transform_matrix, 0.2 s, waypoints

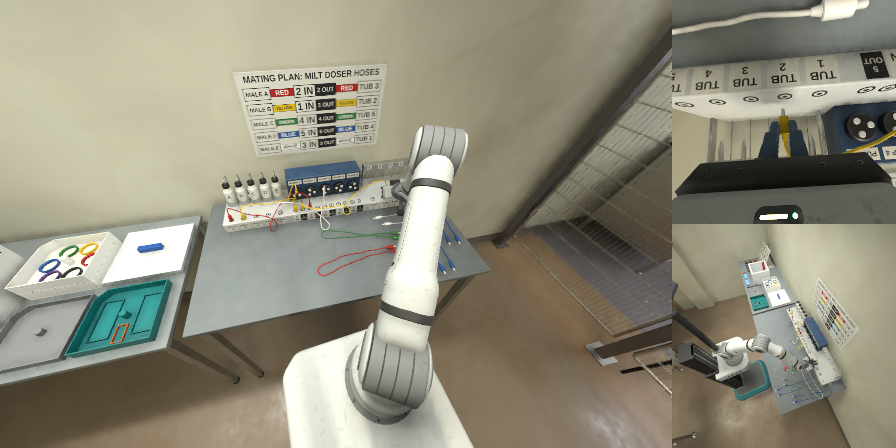R 714 -336 102, 82 -6 -57, 7 100 0, 13. Base. Head -17 47. Camera 0 126 747, 65 -20 -73, -29 -96 0
matrix: -0.569 0.075 0.819 0.714 0.040 0.997 -0.063 -0.336 -0.821 -0.003 -0.571 0.102; gripper: 0.013
base: 0.000 0.000 0.000
head: -0.299 0.821

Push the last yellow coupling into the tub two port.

matrix: -0.570 0.074 0.818 0.714 0.037 0.997 -0.064 -0.335 -0.821 -0.006 -0.571 0.097; gripper: 0.000
head: -0.298 0.818
